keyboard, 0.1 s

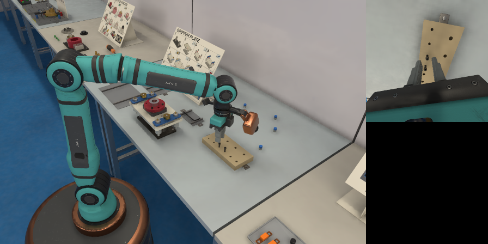R 147 773 939, 0 100 0, 54 0 84, 24. Base. Camera 1700, 0 59 80, 100 1 0

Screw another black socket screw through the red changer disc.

> f7 w1
